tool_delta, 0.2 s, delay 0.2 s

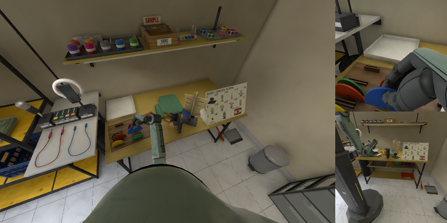R -263 750 488, -53 83 -20, -39 -2 92, 0, tips 20 47 148, 32 64 149, 10 64 149, -13 50 68. Base. Head -10 49. Camera 1679, 0 76 65, 100 0 0

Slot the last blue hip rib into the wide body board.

R501497474496503503500t503530486i495486493m497485492r500501499 B500500500
